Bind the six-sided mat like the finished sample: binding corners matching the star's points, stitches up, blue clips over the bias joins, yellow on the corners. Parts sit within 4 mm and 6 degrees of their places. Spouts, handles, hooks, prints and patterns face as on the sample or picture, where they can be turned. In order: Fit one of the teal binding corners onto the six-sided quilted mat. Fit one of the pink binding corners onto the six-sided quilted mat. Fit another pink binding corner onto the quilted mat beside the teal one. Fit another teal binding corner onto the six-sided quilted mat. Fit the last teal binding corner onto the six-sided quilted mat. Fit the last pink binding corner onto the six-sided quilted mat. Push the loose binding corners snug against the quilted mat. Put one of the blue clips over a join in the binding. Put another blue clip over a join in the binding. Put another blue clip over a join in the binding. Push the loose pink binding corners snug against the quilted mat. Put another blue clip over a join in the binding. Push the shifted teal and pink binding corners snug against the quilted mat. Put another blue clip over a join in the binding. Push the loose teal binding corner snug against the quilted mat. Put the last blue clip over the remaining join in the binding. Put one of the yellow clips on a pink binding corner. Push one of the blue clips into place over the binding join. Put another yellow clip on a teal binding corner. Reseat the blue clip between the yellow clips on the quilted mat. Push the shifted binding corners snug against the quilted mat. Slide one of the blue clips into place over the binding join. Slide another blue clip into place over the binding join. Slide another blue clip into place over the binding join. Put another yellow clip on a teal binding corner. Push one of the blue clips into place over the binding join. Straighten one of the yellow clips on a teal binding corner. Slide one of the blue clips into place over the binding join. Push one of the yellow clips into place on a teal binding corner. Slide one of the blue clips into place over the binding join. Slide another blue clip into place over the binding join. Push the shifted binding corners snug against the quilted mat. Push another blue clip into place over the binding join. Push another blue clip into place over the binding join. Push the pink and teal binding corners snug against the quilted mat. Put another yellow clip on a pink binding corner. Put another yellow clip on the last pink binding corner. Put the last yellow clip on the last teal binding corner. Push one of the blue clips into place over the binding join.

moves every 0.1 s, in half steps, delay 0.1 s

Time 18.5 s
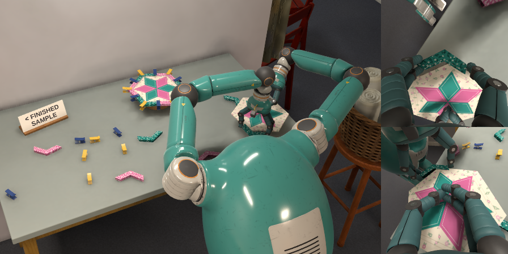C542 R583819641455557431422513562000t500494645i512502646m488502646e662773629 L576825615497600493411500545091t500556645i512448647m488448647e507773595

Lt500502501i500499500
Lt500499501i500502500
Lt500499501m500498500
Lt500501500m500498500
hold
Lm500498500
Lt500501500
Lt500501500m500498500
L499500498500496500500t500503500
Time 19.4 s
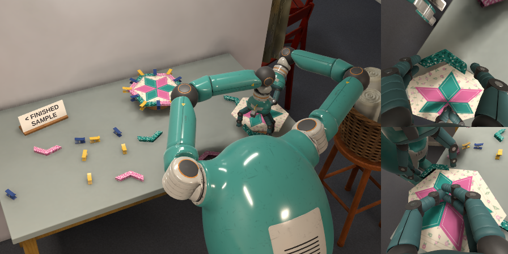C542 R583819641455557431422513562000t500494645i512502646m488502646e662773629 L576825615497600493411500545100t500561645i512447646m488440646e507773594

L498502483501484502500
L499504469501474502500
L499502469501480502500
L496502475
L489500479
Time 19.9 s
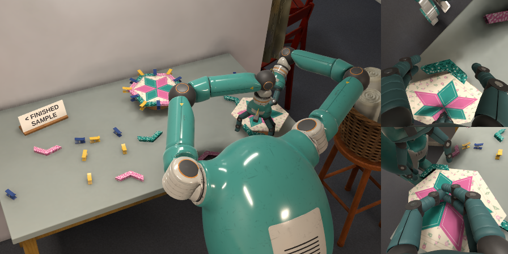C542 R583819641455557431422513562000t500494645i512502646m488502646e662773629 L575825609496600493405498533103t500564645i512447646m488439646e505772594

L478500480
R502510499 L457500487
R502522499 L442500493
R502522499 L439500501
R500516500 L447500508
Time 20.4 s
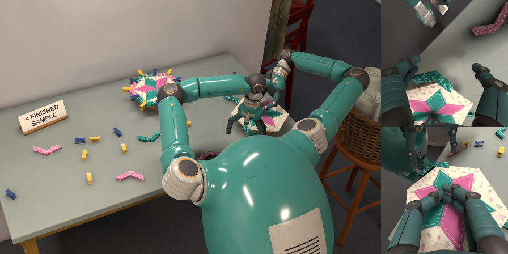C542 R583821641455557431422513562000t500494645i512502646m488502645e662774629 L565825606496600494405499533103t500564645i512447646m488439646e496772594

R500512500 L464500517498500501500
L480500522
L489502522
L492500518
L496500518
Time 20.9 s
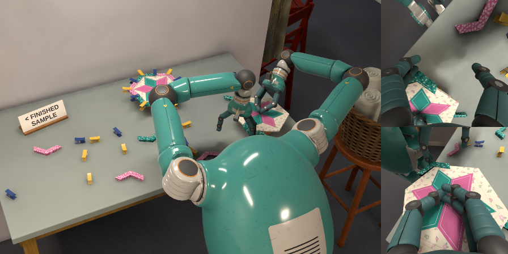C542 R583822641455557431422512562000t500493645i512502646m488500644e662774629 L558825611496600493406499533103t500564645i512447646m488439646e489773592

Ri500499500 L502500520
L503500519
Rt500501499m500503502 L504500516
hold
R502508499
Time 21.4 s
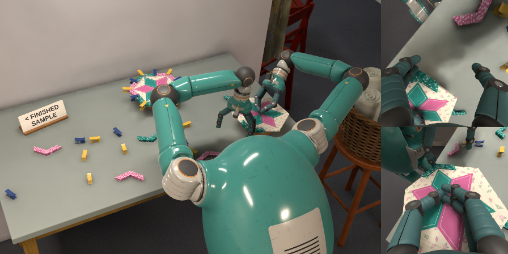C542 R583822641455557431422513562000t500493645i512502646m488500644e662774629 L558825615496600493406499533103t500564645i512447646m488439646e490773593

R502492499 L500500496
R502478499 L501500490m500500501
R500478500
L500500496
R500498500
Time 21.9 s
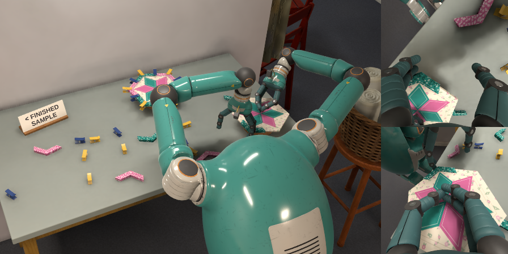C542 R583819641455557432422513562000t500493644i512502646m488502646e662773628 L558825613496600493406499533104t500564645i512447646m488439647e490773593

L500500500m500500499
L499498498t500496500i500494500m500502499
L496492493
L494484489t500497500
L488474491500498500500i500498500
L477470494e477468487
